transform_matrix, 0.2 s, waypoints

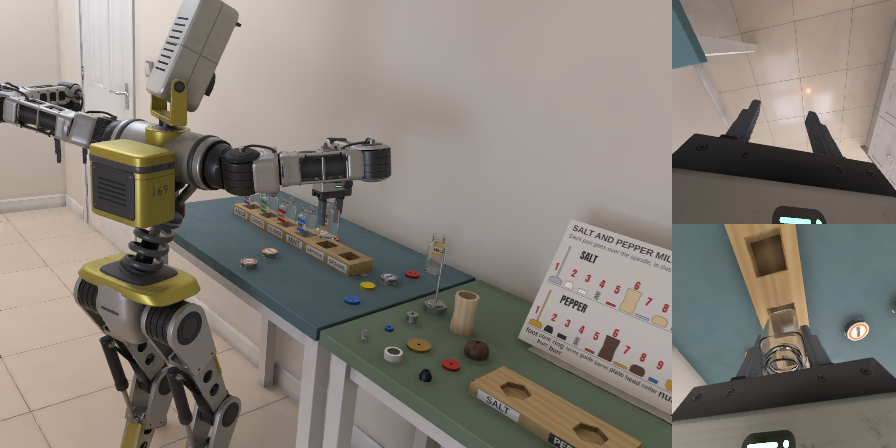R 441 -235 113, 0 0 -100, -94 33 0, 46. L 215 594 163, 0 0 -100, -74 67 0, 63. Base. Camera -984 -1035 644, 83 45 -32, 50 -86 10
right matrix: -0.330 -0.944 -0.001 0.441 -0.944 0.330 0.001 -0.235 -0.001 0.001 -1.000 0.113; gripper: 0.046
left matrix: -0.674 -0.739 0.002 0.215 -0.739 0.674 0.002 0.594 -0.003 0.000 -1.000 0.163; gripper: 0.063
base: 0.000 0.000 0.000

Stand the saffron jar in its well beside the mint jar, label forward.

right matrix: -0.319 -0.948 0.003 0.441 -0.948 0.319 -0.001 -0.236 0.000 -0.003 -1.000 0.080; gripper: 0.036
left matrix: -0.680 -0.733 0.002 0.215 -0.733 0.680 0.002 0.594 -0.003 0.000 -1.000 0.163
